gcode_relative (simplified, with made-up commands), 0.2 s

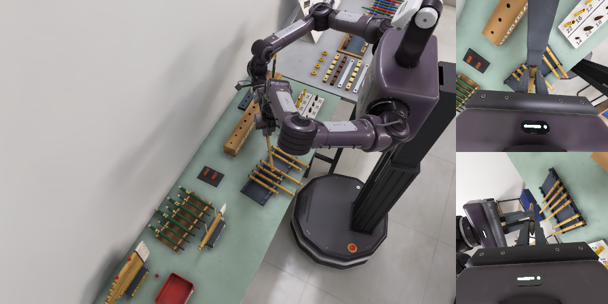R 470 47 1016, -35 77 -54, 26 -47 -84, 10. L 448 92 991, 4 -9 -100, -91 -41 0, 12. Base. Camera 331 986 2220, 17 -52 -84, -96 -27 -3

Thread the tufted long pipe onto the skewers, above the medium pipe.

T1 G91 G1 X-3.6 Y4.1 Z-3.5 A0.0 B0.0 C0.0 S0.1
T2 G91 G1 X2.6 Y-4.2 Z3.5 A-1.0 B-0.7 C0.0 S0.3
